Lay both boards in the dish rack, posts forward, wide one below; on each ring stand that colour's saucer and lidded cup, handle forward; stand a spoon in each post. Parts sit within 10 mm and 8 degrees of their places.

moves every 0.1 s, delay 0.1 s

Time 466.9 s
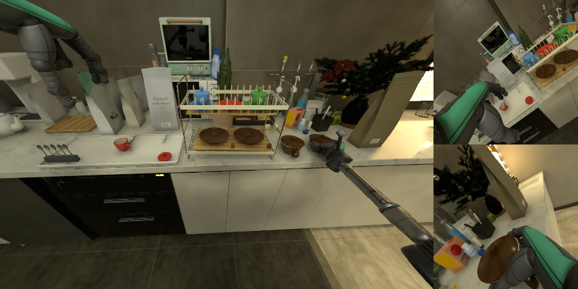C537 R631606395489536593599500512094t515487622i521597625m504594626r488590622l472587609e599579265 L437518320500598518499518402076t515499625i524408625m507408625r490460566l479461560e377526255 E500530

R500489499r500495500
R500479494
R500476477t502543505r500494500
R499480457e535494455
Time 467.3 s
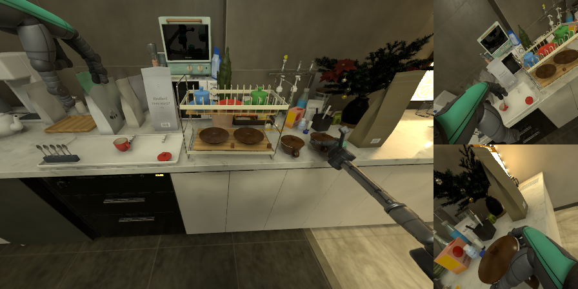C537 R631602393489536593599500511094t513487622i520597625m504594626r487589622l472587609e601578263 L437518320500598517499517402076t515499625i524408625m507408625r490460566l479461560e377526254 E500530

R498485444
R496487441t502543505r501495500e531489443
R496489442e521493444
R495488443e513497444
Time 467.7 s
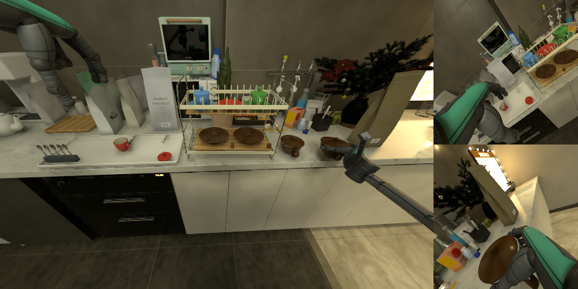C537 R630597372489536593599500511095t513486622i520598625m504594626r487589622l472587609e614575244 L437518320500598517499517402076t515499625i524408625m507408625r490460566l479461560e377527255 E500530

R493488444e505504444
R489487445e495512445
R478488453500499500500e491513454
R465487464501498500500t503542505i500472501e491509467
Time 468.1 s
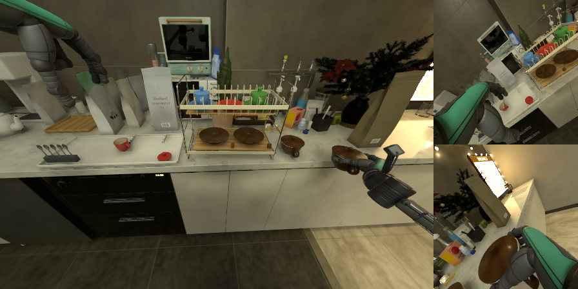C537 R626592350489536593599500512095t513486622i520598625m504594626r487589622l472587609e616576222 L437518320500598517499517402076t515499625i524408625m507408625r490460566l479461560e377526254 E500530

R451489480501497500500e493508486
R445491492501496500500e494509501
R442492499500496500500e494510512
R442493500500496500500e493512516
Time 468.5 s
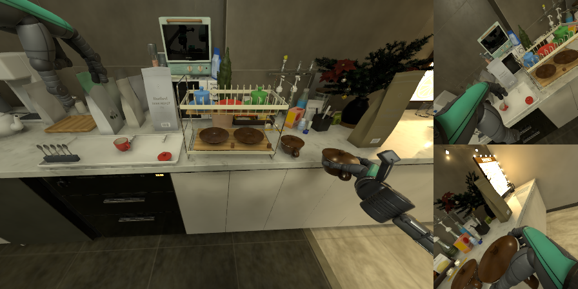C537 R607589343485536592599500516095t513486622i521598625m504594626r487589622l472587609e614580214 L437518320500598517499517402076t515499625i524408625m507408625r490460566l479461560e377526255 E500530

R441491500501496500500e491514520
R442492501500496500500e488518523
R442492504500496500500e483521528
R442492507500495500500e478522531
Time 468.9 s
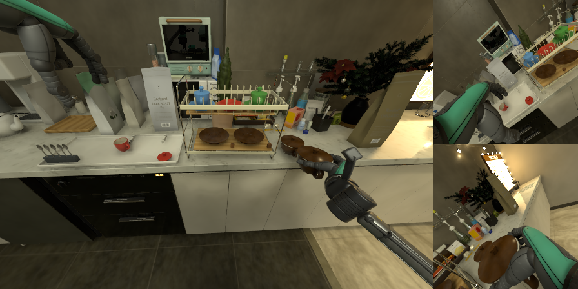C537 R583586343481536591598500520095t513486622i521598625m504594626r487589622l472587609e610586222 L437518320500598517499517402076t515499625i524408625m507408625r490460566l479461560e377526255 E500530

R442493506500495500500e473523530
R442492504500496500500e470522529
R442493499500496500500e469520527
R442492496500496500500e468517524
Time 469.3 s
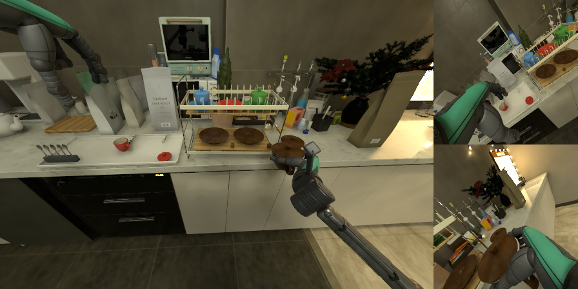C537 R560584345477536590597500525095t514486622i521598625m504594626r487589622l472587609e599595234 L437518320500598517499517402076t515499625i524408625m507408625r490460566l479461560e377526254 E500530

R442493492500496500500e467516521
R442492492501496500500e465513520
R442494493500495500500t503543505m500474496r500495501e463512521
R442492496500495501500e461509522
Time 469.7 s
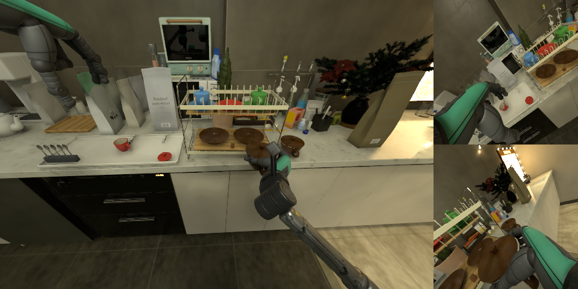C537 R537581343472536589595499530095t514486622i521598625m504594626r487589622l472587609e586602244 L437519320500598517499517402076t515499625i524408625m507408625r490460566l479461560e377526255 E500530

R442493498500496501500e459506522
R442492499500496500500e458503521
R443493499500496500500i500473501r501497500e461498524
R445493502500496500500e464495524
